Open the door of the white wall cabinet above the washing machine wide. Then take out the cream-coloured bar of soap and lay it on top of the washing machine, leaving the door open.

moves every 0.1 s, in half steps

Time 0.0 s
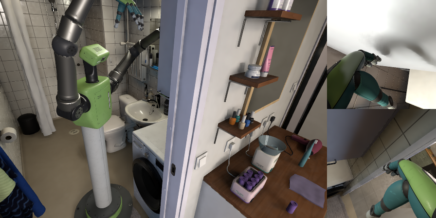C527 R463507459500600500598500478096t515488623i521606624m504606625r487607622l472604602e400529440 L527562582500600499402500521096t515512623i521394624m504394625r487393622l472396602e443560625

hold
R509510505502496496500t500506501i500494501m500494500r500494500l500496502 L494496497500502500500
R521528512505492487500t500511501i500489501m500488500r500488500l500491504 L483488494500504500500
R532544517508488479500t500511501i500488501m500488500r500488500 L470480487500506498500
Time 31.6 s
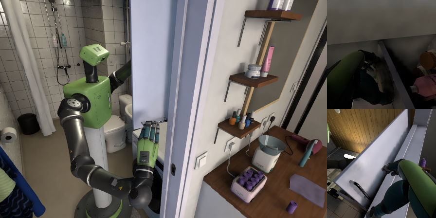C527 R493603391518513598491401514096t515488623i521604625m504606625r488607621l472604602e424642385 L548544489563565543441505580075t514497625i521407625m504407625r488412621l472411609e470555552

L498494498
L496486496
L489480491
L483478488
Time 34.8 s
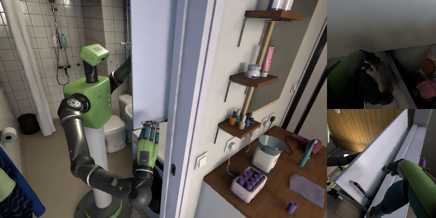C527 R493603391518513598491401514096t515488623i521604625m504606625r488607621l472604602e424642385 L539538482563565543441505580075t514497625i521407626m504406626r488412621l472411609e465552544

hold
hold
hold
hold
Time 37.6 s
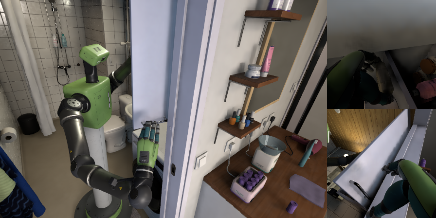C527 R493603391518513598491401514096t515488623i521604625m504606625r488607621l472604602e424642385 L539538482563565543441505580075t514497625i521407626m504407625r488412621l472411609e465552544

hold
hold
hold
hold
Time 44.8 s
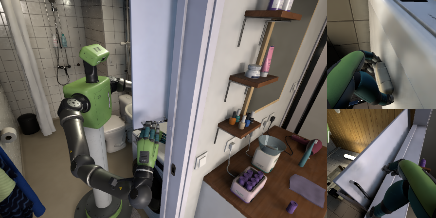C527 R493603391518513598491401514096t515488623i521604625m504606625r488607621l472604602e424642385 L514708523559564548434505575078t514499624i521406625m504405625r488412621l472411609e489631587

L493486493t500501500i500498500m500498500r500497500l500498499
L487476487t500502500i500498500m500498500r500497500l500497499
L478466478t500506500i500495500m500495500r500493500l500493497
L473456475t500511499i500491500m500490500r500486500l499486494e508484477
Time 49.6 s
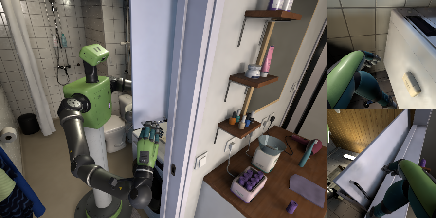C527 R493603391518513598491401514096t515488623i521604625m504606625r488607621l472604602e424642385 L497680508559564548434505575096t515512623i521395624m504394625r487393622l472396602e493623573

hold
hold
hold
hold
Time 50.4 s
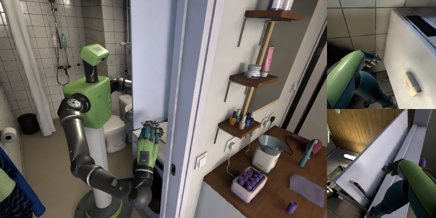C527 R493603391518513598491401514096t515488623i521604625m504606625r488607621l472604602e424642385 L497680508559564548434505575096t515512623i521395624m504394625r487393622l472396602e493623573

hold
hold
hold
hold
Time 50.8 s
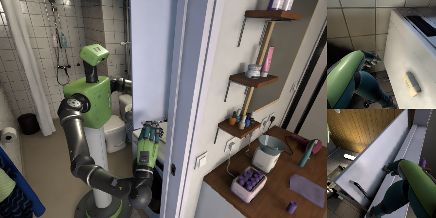C527 R493603391518513598491401514096t515488623i521604625m504606625r488607621l472604602e424642385 L497680508559564548434505575096t515512623i521395624m504394625r487393622l472396602e493623573

hold
hold
hold
hold
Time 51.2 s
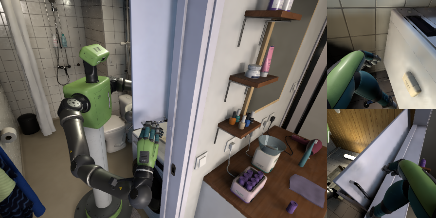C527 R493603391518513598491401514096t515488623i521604625m504606625r488607621l472604602e424642385 L497680508559564548434505575096t515512623i521395624m504394625r487393622l472396602e493623573

hold
hold
hold
hold
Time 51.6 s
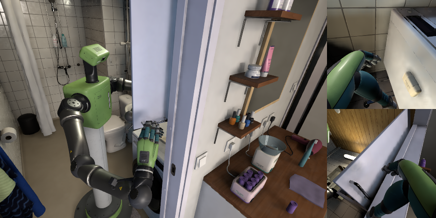C527 R493603391518513598491401514096t515488623i521604625m504606625r488607621l472604602e424642385 L497680508559564548434505575096t515512623i521395624m504394625r487393622l472396602e493623573

hold
hold
hold
hold
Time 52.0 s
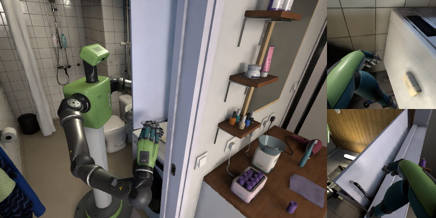C527 R493603391518513598491401514096t515488623i521604625m504606625r488607621l472604602e424642385 L497680508559564548434505575096t515512623i521395624m504394625r487393622l472396602e493623573

hold
hold
hold
hold
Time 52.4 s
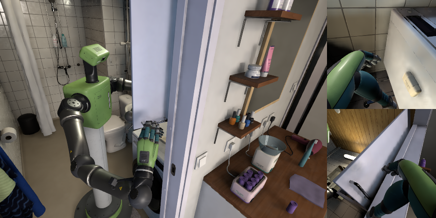C527 R493603391518513598491401514096t515488623i521604625m504606625r488607621l472604602e424642385 L497680508559564548434505575096t515512623i521395624m504394625r487393622l472396602e493623573

done
